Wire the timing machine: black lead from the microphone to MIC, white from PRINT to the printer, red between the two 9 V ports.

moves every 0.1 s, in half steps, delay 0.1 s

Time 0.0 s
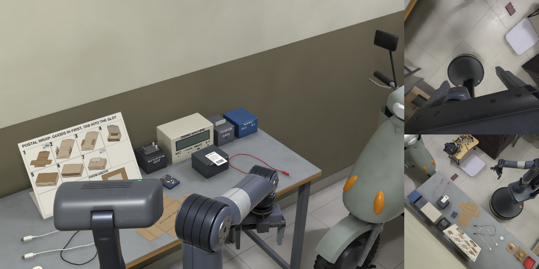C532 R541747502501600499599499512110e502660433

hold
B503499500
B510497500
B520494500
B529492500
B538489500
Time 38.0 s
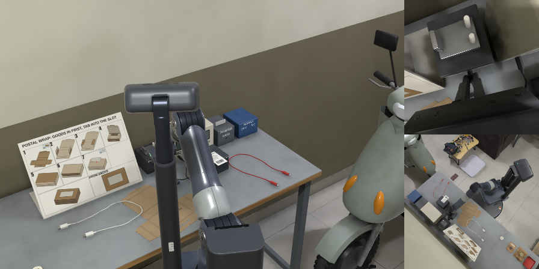C532 R453796667479592532583500555011e489691584

R499498503
R503498497
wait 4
R503498497
hold
R505498496
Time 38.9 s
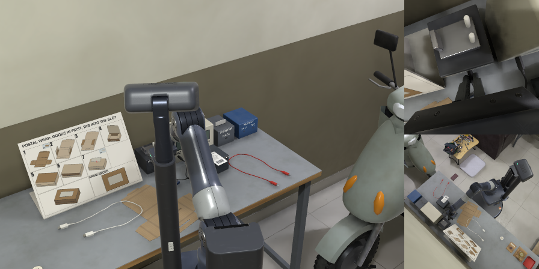C532 R453796667478592533583500555011e489691584

hold
hold
R503496497500500500517
hold
R502498499
hold
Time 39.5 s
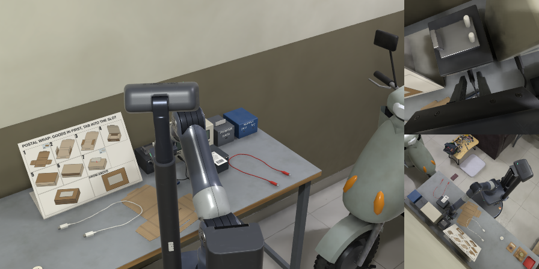C532 R454795666478592533583500555028e490690583

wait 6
R500498500
hold
hold
hold
R503484497500500500509
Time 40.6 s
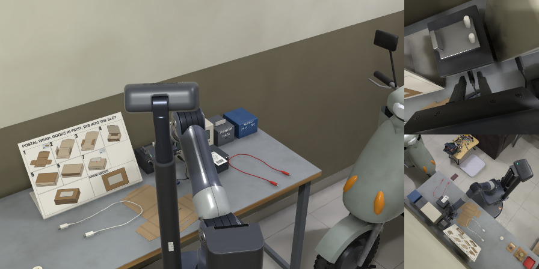C532 R453796667478592533583500555028e489691584

R506468493500500500517
R509444488
R514426486497498499500
R534416494495498498500
R554420508492496496500
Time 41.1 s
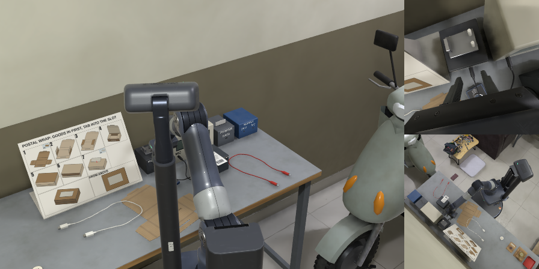C532 R456783665479592532583500556045e492685579

R575444526492496495500
R592470541491496493500
R597488550492496495500
R596494552492496495500
R595500550493496494500
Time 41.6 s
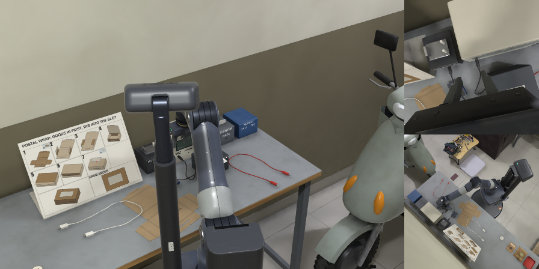C532 R475772673482595525581500558045e501685581

R588506549493496494500
R573518543493498494500
R558530536494498496500
R530542525497498497500
R505550513
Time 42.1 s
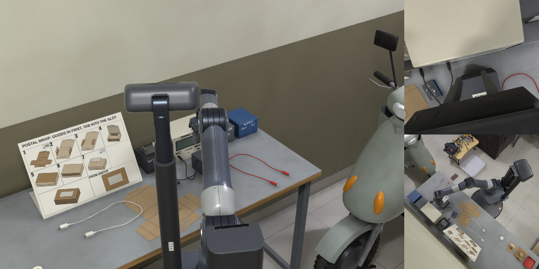C532 R498777687486598517579501561045e509698594

R494548507
R495540504
R495532504499500498500
R496526501
R498514501
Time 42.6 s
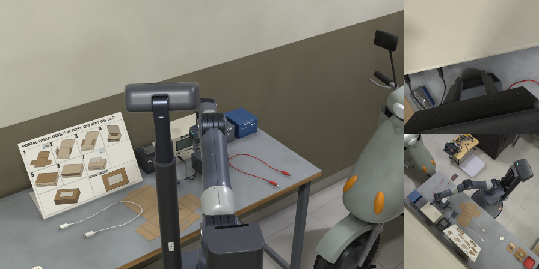C532 R497789689487598516579500561045e509705598

hold
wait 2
R503498497
R506498493
R512498487
R514498480
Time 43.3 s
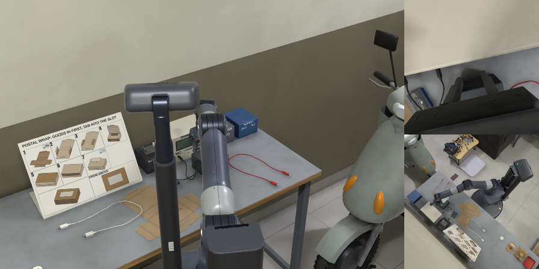C532 R497790688487598516579500561045e509706599

R517498477
R521500471
R525500470
R525500470
R524500472
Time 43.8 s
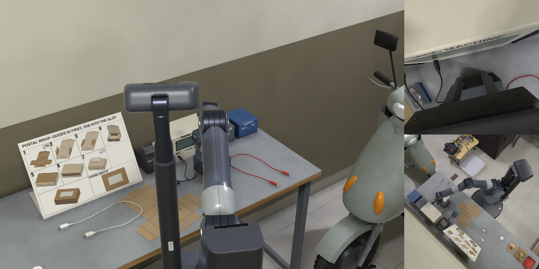C532 R499790685487598517579500561045e510700595

R522500473
R518500479
R513500484
R509500488
hold
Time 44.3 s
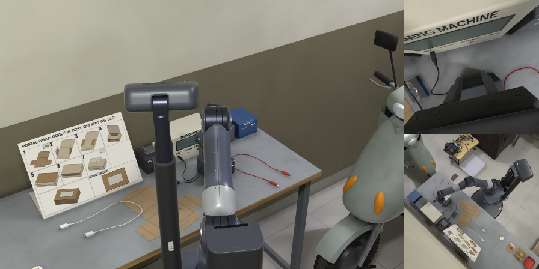C532 R503790680487598517579500561045e512697593

hold
R503494497500500500496
R500486500500500500489
R498464501
R494446496500498500500
R493434475500492500500
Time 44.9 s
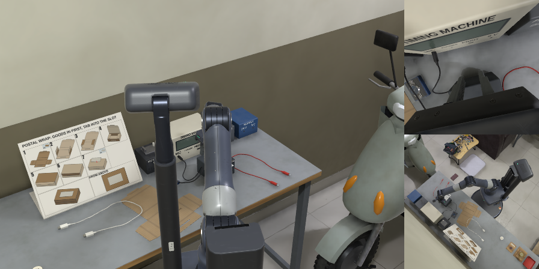C532 R503786680487598517579500561034e512696592

R488432451501486502500
R468442431501480502500
R446458422503474501500
R426476425503472503500
R417488430501474504500
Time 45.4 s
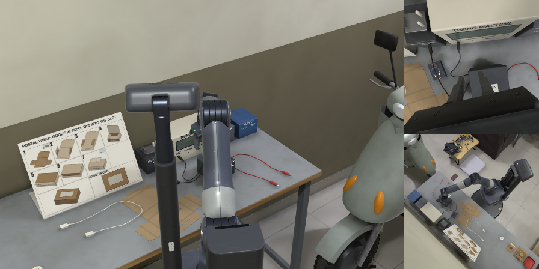C532 R496771667484597516569500572034e510682579

R412496434501474502500
R408500434501474504500
R406502436501474504500
R404502437501474504500
R405502439501474504500
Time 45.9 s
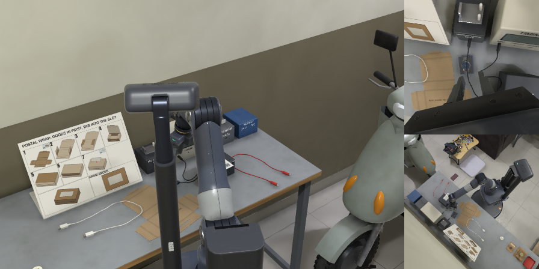C532 R471770649477597513549500587034e502675568

R407502438499474504500
R408502440499476504500
R407500438501476504500
R409500438501474504500
R406502436499474504500
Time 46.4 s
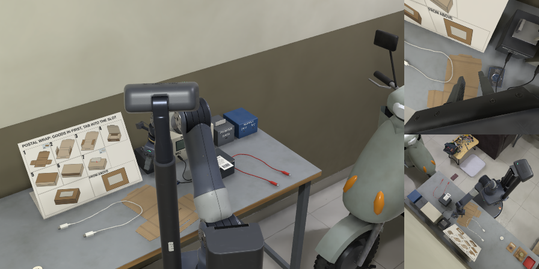C532 R445771633472596508527500596034e493673562

R407504438499474504500
R407502438499474504500
R409500438499476504500
R409502438499476504500
R409504438499474504500
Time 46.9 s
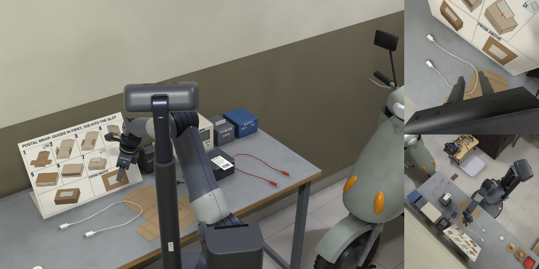C532 R419772616468595501503500600034e483674558

R410504439499474504500
R411506439499474504500
R413510438499474504500
R419516442499476504500
R422524445499478504500
